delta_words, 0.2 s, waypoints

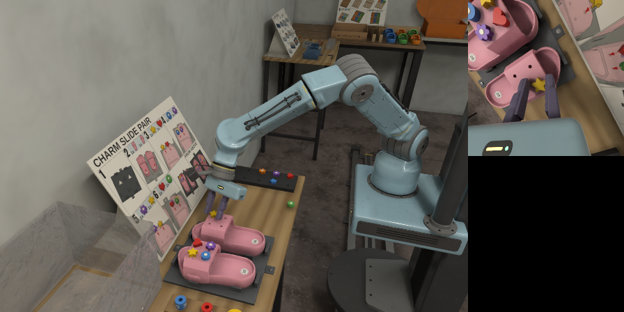R -62 588 735, -30 86 -41, -80 2 60, 27. Base. Camera 673, 0 50 86, 100 0 0

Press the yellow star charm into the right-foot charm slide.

R up 11 away 2 tipaway 0 B500500500
